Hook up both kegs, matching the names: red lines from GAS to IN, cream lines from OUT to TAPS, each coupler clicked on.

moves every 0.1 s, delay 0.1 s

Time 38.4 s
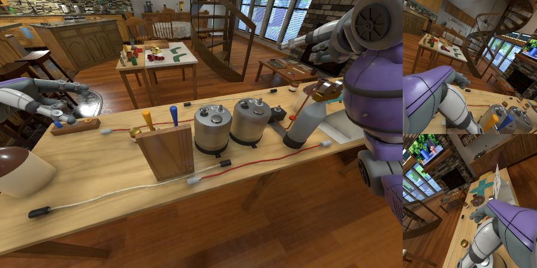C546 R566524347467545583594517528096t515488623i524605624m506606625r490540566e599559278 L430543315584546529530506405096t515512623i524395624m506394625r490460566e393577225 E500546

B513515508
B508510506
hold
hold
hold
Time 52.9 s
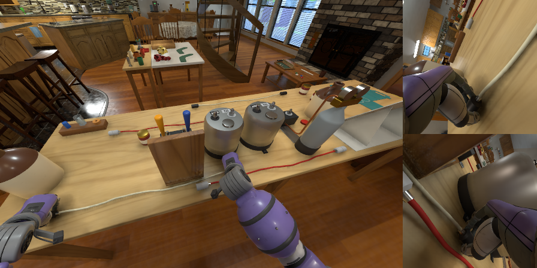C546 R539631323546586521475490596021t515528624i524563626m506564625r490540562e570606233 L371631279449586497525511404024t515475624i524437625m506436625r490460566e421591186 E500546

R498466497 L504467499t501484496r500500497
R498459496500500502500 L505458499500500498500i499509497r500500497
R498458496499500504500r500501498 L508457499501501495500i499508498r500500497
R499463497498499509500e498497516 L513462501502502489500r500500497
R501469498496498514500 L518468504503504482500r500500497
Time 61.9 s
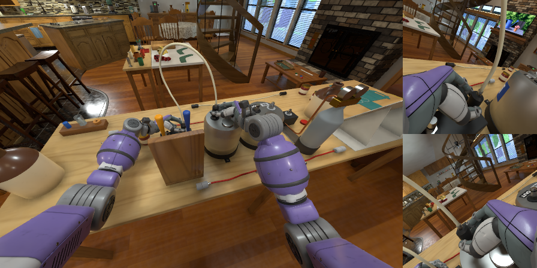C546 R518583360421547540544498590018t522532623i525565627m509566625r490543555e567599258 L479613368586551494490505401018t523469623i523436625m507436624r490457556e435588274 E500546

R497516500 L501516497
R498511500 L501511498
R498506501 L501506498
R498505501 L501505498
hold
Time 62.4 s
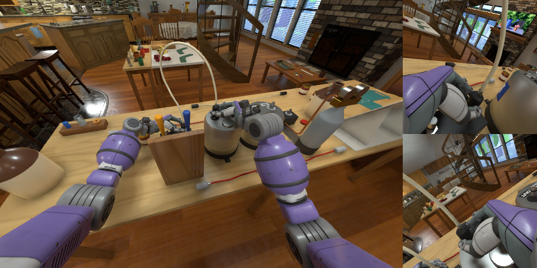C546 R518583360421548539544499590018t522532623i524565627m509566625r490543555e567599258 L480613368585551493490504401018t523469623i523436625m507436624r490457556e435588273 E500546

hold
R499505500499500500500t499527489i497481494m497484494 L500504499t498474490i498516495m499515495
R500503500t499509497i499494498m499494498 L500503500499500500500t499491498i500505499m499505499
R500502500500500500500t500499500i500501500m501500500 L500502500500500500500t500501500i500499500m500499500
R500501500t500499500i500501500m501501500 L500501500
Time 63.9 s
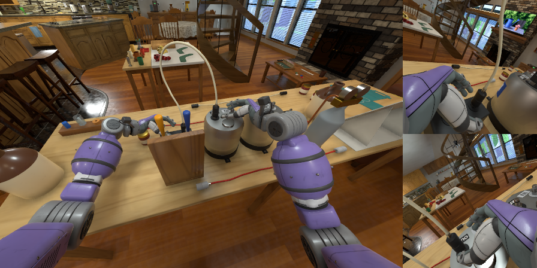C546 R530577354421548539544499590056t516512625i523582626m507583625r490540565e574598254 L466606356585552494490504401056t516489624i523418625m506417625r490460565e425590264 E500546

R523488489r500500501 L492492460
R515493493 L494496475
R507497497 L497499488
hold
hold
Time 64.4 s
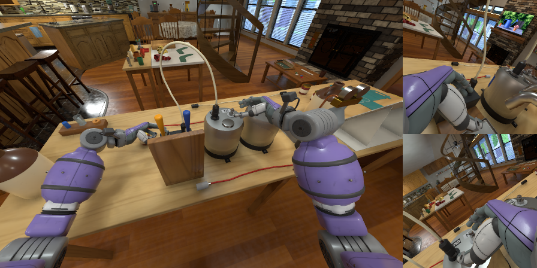C546 R538572349421548539544499590056t515512625i523582626m507582625r490540566e582596251 L463602341585552494490504401056t515488625i523418625m506417625r490460566e416594247 E500546

hold
L500500500
R501501500 L499500500
R505501498500500498500 L494500497
R511502495499499495500 L487500492
R520503490499498491500 L477501482
R529505486498497487500 L467502473
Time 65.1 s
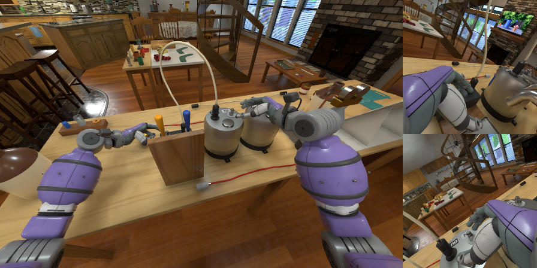C546 R541573349423551538543498590056t515512625i523582626m507582625r490540566e585595250 L460602339585552493490503401056t515488625i523418625m506417625r490460566e415594246 E500546

R537506481498496484500 L462505461
R542507479498496481500 L460507453
R543509478497495480500 L463508448
R542510479497495480500 L466508447
R542512480497495480500 L467510445
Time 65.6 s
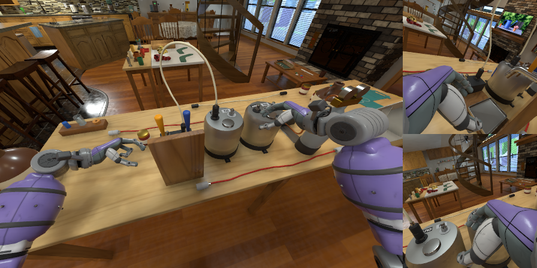C546 R560577339439573531535489593056t515512625i523582626m507582625r490540566e602587241 L441605319585552494491504401056t515488625i523418625m506417625r490460566e407592225 E500546

R540515480498495479500 L468510445
R540519480497495478500 L467510443
R537522481497496478500 L469510445
R535524482497496479500 L470510447
R532525483498495480500 L471510449
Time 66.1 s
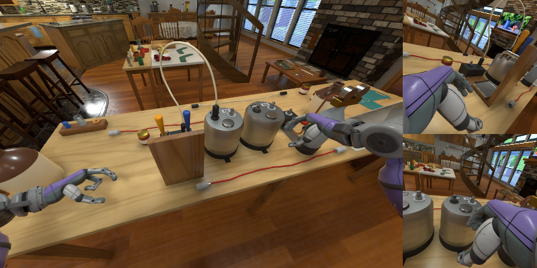C546 R583586328469592523521483596056t515512625i523582626m507582625r490540566e614576227 L424610290585552494491504400056t515488625i523418625m506417625r490460566e407588200 E500546

R524519487498496484500 L478507461
R515512492498498490500 L486505476
R507506497499500495500 L493503489
hold
R500500500500500500500
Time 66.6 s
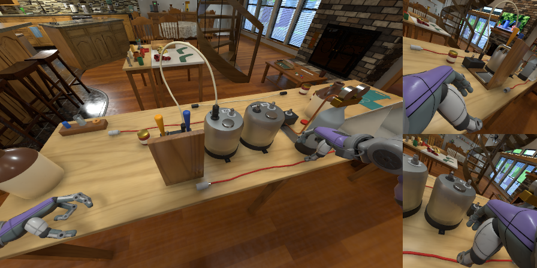C546 R595595322492598519512482598056t515512625i523582626m507582625r490540566e616573219 L414613272585552494490504401056t515488625i523418625m506417625r490460566e409585190 E500546

R500500500
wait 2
B499498501
B499494502
B498489503
B497485503
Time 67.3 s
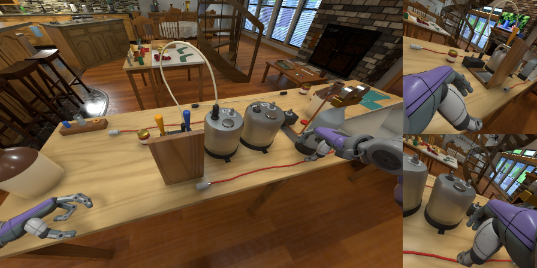C546 R595595322492598519512482598056t515512625i523582626m507582625r490540566e617573219 L414613272585552493490504401056t515488625i523418625m506417625r490460566e409585190 E500546

B496480505
B495477506
B494473507
B494471507
B494468508
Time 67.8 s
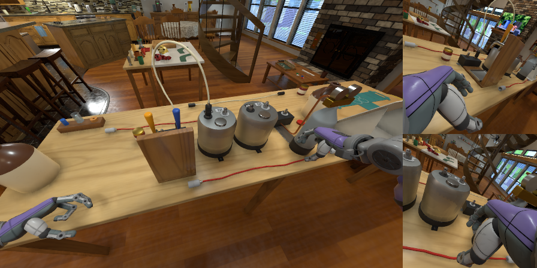C546 R595595322492598519512482598056t515512625i523582626m507582625r490540566e616573219 L414613272585552493490503401056t515488625i523418625m506417625r490460566e409585190 E500546

B493465509
B492463510
B492462510
B493462510
B493462510
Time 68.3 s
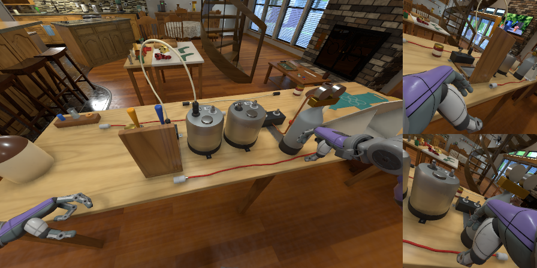C546 R595595322492598519512482598056t515512625i523582626m507582625r490540566e616573219 L414613272585552493490504401056t515488625i523418625m506417625r490460566e408585190 E500546

B492462510
B492462510
B493464510
B493465509
B493468508
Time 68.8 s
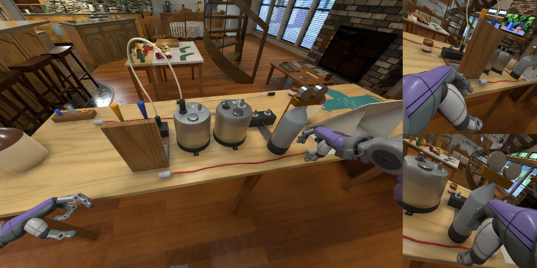C546 R595595322492598519512482598056t515512625i523582626m507582625r490540566e616573219 L414613272585552494490504401056t515488625i523418625m506417625r490460566e408585190 E500546

B494470508
B495474507
B496478506
B496482505
B497485504
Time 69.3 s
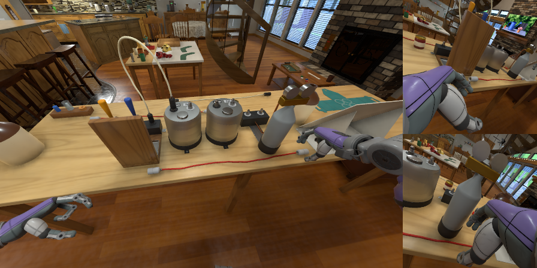C546 R595595322491598519512482598056t515512625i523582626m507582625r490540566e616573219 L414613272585552493490503401056t515488625i523418625m506417625r490460566e408585190 E500546

B498490503
B499494501
hold
hold
hold
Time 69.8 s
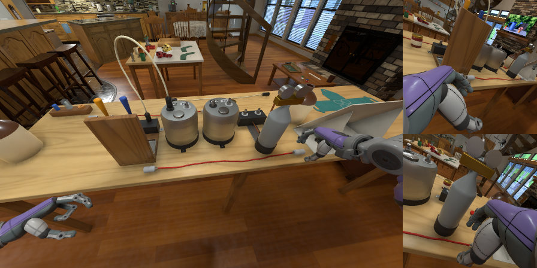C546 R595595322491598519511482598056t515512625i523582626m507582625r490540566e616573219 L414613272585552493490503401056t515488625i523418625m506417625r490460566e409585190 E500546

hold
hold
R502501502500500499500 L505501504500499503500
R504503504500499497500 L512503508500499507500
R508505509499498493500 L523505516500498514500
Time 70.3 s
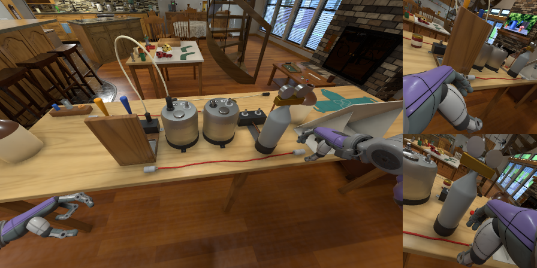C546 R595595322493598519511482598056t515512625i523582626m507582625r490540566e616573219 L415613273584555494491503400056t515488625i523418625m506417625r490460566e409585190 E500546

R512508513499498490500 L533507523500496521500
R515510516499497488500 L541508530501495526500
R516511517498497487500 L546508533501495529500e503506506
R516511518498497486500 L545506535501494530500e503513519
R516511519499497486500 L543504536502494530500e508522532
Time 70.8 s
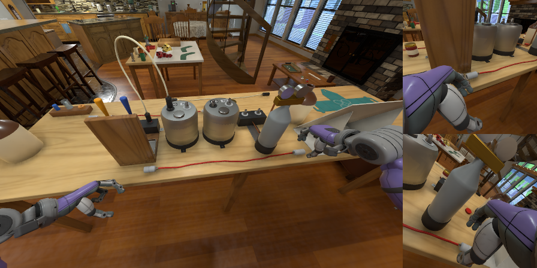C546 R603600330512598517503483599056t515512625i523582626m507582625r490540566e618570226 L434619287553585498497500400056t515488625i523418625m506417625r490460566e411586189 E500546

R516512518499496487500 L539501535502494530500e515529545
R517512518499496487500 L536499535502494530500e523532556
R517512518499497486500 L532495537502494531500e528529565
R516512518499497486500 L528491537501494531500e532522570
R516515518499496486500 L524486537501494532500
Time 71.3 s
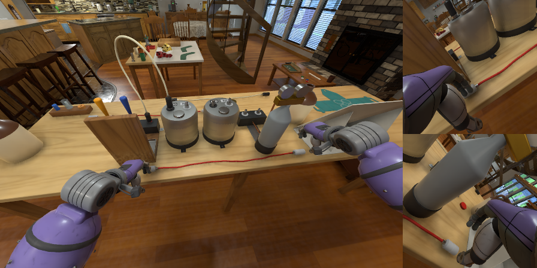C546 R613606339535593515493486599056t515512625i523582626m507582625r490540566e617570235 L451619306501600503507503400056t515488625i523418625m506417625r490460566e420600214 E500546

R515518516499497488500 L520485537501494532500
R510521511499498491500 L517491535501495530500
R506522506500499495500 L514500530501496525500
R502520502500499498500 L509510518501497517500
R501513501 L503516506
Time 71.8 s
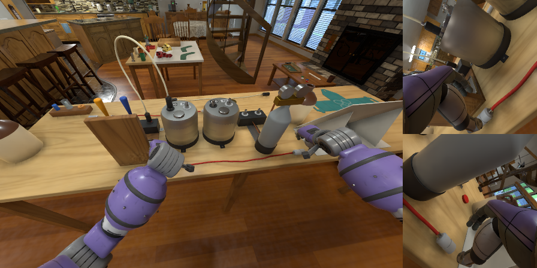C546 R619617346549586516487490599056t515512625i523582626m507582625r490540566e613575241 L459615324451587502513510401056t515488625i523418625m506417625r490460566e436603247 E500546

R499506500 L500513500
hold
L500501500
R501501500
Rt500502500i501498500m499498500
R500507500t500504500i501496500m499495500
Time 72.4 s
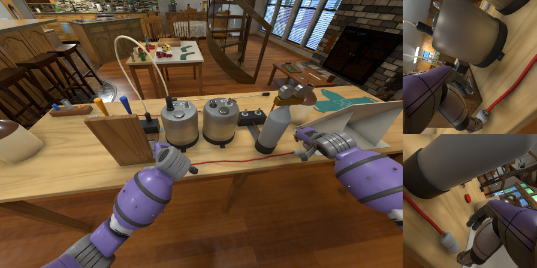C546 R619619346549586516486490599056t515512625i523582626m507582625r490540566e612576241 L459619324449586502513510401056t515488625i523418625m506417625r490460566e438603247 E500546

R500514500i500496500m500495500
R500519500t499504500i500495500m500495500
R500519500t499504500i500495500m500495500
R500518500t500504500i500494500m500495500
R500515500t500505500i500494500m500495500
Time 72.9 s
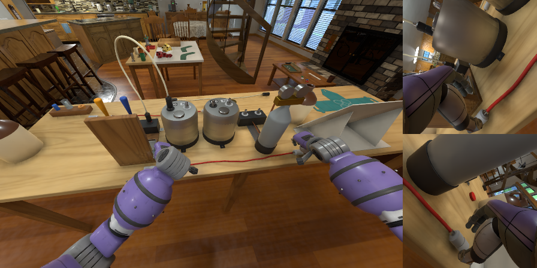C546 R619626346548586516486490599044t515516625i524576626m506576625r490540566e609579241 L459619324449586502513510401056t515488625i523418625m506417625r490460566e438603247 E500546

R500512500t500505500i500494500m500495500
R501507500t500505500i500494500m500495500
R500503500t500505500i500494500m500495500
Rt500506500i500494500m500495500
Rt500506500i500494500m500495500
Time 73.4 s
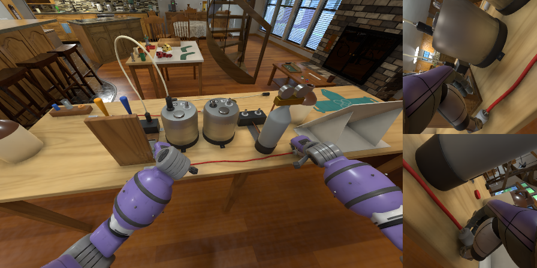C546 R620631346549586516486490599029t515523625i524567626m506568625r490540566e608581241 L459619324449586502513511401056t515488625i523418625m506417625r490460566e438603247 E500546

Rt500506500i500493500m500495500
Rt500502499i500497499m500499499
Rt501508497i499495498m500497498r500500499
Rt501516495i499493497m500495497r500500497
Rt502520494i498491497m500492497
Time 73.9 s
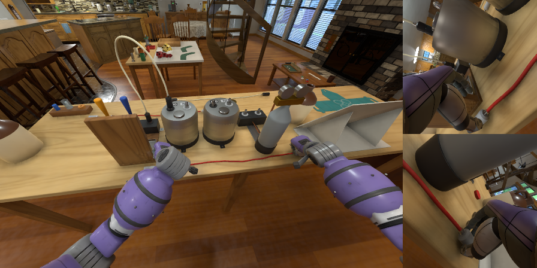C546 R619631346549586516486490599022t515526625i524563626m506564625r490540566e608581241 L459619324449586502513510401056t515488625i523418625m506417625r490460566e438603247 E500546

Rt502516496m500493498r500500497
Rt502512497i499493498m500494498r500500497
hold
R502499500r500500497
R505498501r500501497
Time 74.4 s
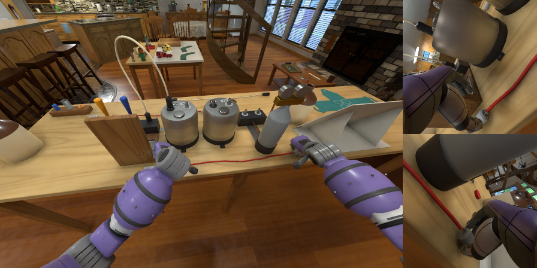C546 R619631346549586516486490599021t515528624i524563626m507564625r490541561e608581241 L459619324449586502513511401056t515488625i523418625m506417625r490460566e438603247 E500546

R511496502
R516494502r500501497
R520495502
R522496503
R517498503r500501499
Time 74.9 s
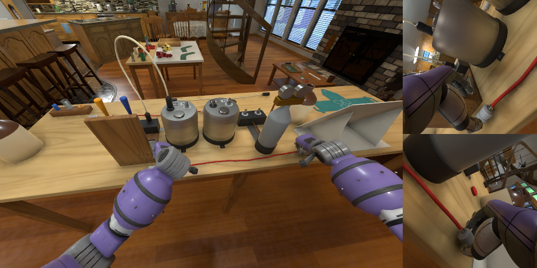C546 R626630347549586516486490599021t515528624i524563626m507564625r490542557e610578242 L459619324449586502513511401056t515488625i523418625m506417625r490460566e438603247 E500546

R512499502
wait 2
R500500500
hold
L500501500t500499499i501502500m500502500
L501507501500501500500t500496499i501505500m500505500
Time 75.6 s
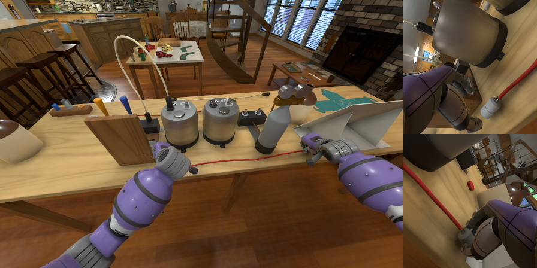C546 R631629347549586516486490599021t515528624i524563626m507564625r490543556e611576243 L459619324449586502513511401056t515488625i523418625m506417625r490460566e438603247 E500546

L501514501t500495500
L501518501500501500500t500495500i500505500m500505500
L501519500t500496500i500505500m500505500
L501518500t500496500m500505500
L501515500t500496500i500504500m500505500
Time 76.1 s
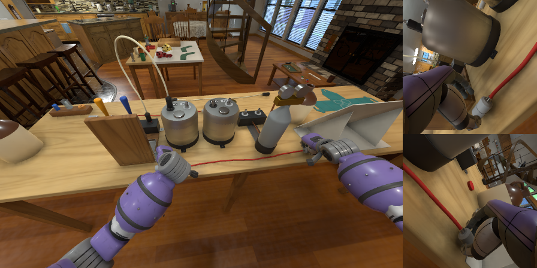C546 R631629347549586516486490599021t515528624i524563626m507564625r490543556e611576243 L459626325449586503512510401043t515483624i524424625m506424625r490460566e438604245 E500546

L501512500i500504500m500505500
L500508499t500496500i500504500m500504500
L500504500t500496500i500504500m500504500
Lt500496500i500504500m500504500
Lt500496500i500504500m500504500
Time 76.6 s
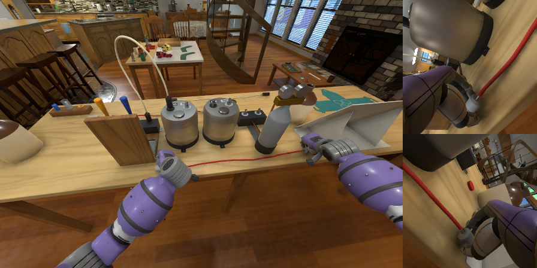C546 R631629347549586516486490599021t515528624i524563626m507564625r490543556e611576243 L460631325449586503512511401031t515477624i524431625m506431625r490460566e438604243 E500546

Lt500496500i500504500m500504500
Lt500496500i500504500m500504500
Lt500499500i500504500m500505500
Lt500498500i499500500m500501500
Lt500491497i499502499m500503498r500500499
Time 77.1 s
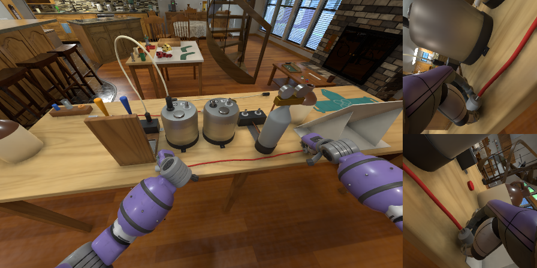C546 R631629347549586516486490599021t515528624i524563626m507564625r490543556e611576243 L460631325449586503512511401023t515474625i524436625m506436626r490460566e438604243 E500546

Lt501484495i499504498m500505497r500500497
Lt501482495i499507498m500507497
Lt501484496i499508498m500508497r500500497
R500499500 L500499500t501485496r500500497
R499495500 L501495500
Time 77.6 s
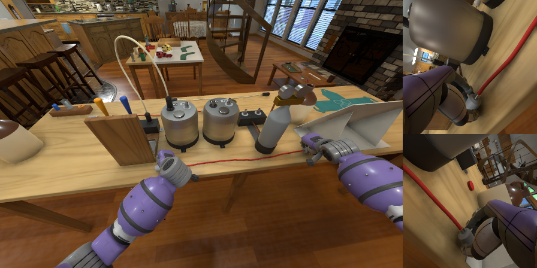C546 R631629347549586516486490599021t515528624i524563626m507564625r490543556e611576243 L460632325449586503512511401021t515471624i524435625m506436625r490460562e438604243 E500546

R497490500 L502490500r500500497e498498505
R495480499501500501500 L504479500501501499500
R491471497502500503500 L505470500502501498500r500499497
R481467493507500509500 L504466495509501491500
R470470489514500517500 L500467489517501483500
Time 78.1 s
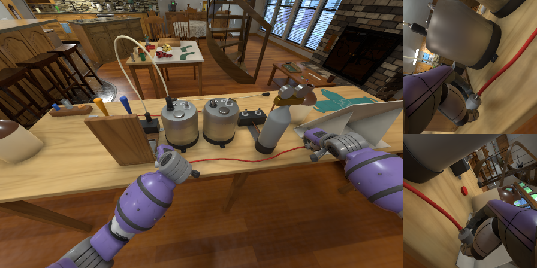C546 R628619347546587518487486598021t515528624i524563626m507564625r490543556e613574241 L461621325452587506511513402021t515471624i524436625m506436625r490459558e438604245 E500546

R464477486518500522500t502513497i498492498m499494498 L496474484522502479500r500499498
R463483485520500524500t502515496i498491497m499493497 L494482483523502478500
R462488485521500526500t502517496i498490497m499492497 L493486483524502477500
R463489485521501526500t502518495 L493486484524502477500e468487444
R463489485521501526500 L493486484524503477500
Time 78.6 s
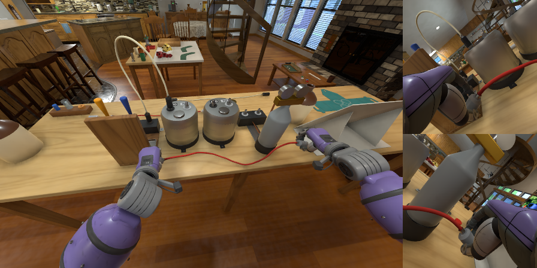C546 R607609340508587549500451587020t515528624i524563626m506563625r490543556e613578223 L460610318489589544520546413021t515471624i524436625m506436625r490458556e425603224 E500546

R462488485521500526500 L494486485524503476500
R463484486520501526500 L496483489523502475500
R463477486518502528500t503516496i499491497m500493498 L499477496522502474500
R468463489512502528500t503518495i499490497m500493497 L503466512515501476500e512505496
R474449492506501527500t502512497i499493498m500495498 L507455527509501477500e502511532
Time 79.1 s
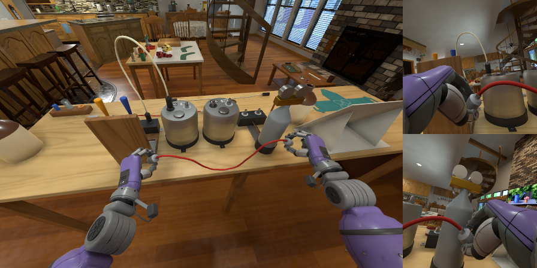C546 R586598334473560576532432565020t515528624i524563626m506564625r490543556e595593209 L460598314526561575542563435021t515471624i524436625m506436625r490458556e421597198 E500546

R482440497498501523500 L511449539502501481500e493512562
R488437499491501520500t503513497m499494498 L513450542496501485500e494508579
R487435500488500517500t503515496i499492497m499493497e508501546 L511447541492501488500e498501587
R482438501488499515500t503517495i498491497e518492556 L508445536490501488500e504492586
R476438501488500515500t503518495i498490497m500493497e520484566 L504438527490502487500e506483583
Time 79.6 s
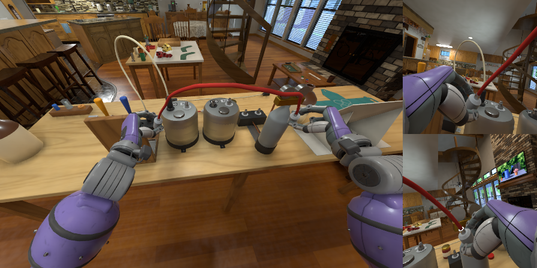C546 R576565332453552571556455570020t515528624i524562625m506563625r490543556e588599219 L466571334543552573559546433021t515471624i524436625m506436625r490458556e420601229 E500546

R470442500488500515500 L498436517489502486500e507475577
R465445500489500513500 L490435503489502486500e504468568
R462447500489500512500 L485435491489502486500e502462560
R462449500490500512500e500451574 L482439484490502487500e500458552
R463451500491500512500e505442560 L482444482491502488500e488451542
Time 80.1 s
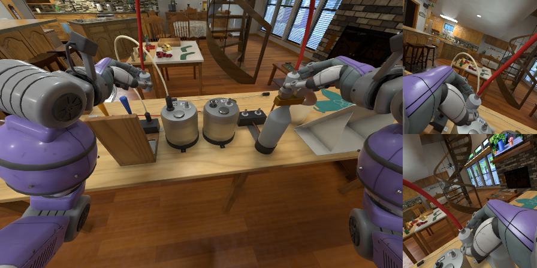C546 R558535332440552561564485575020t515528624i524563626m506563625r490543556e595585257 L463537337559552562564516425021t515471624i524436625m506436625r490458556e423587267 E500546

R471462500493500509500e510448539 L486457485493501491500e479455526
R482474499495500506500e509462521 L490471490495500494500e479465512
R492487499e504481509 L495486495497500497500e487482504
R498496500e502494502
Rt501512497i499492498m500496499
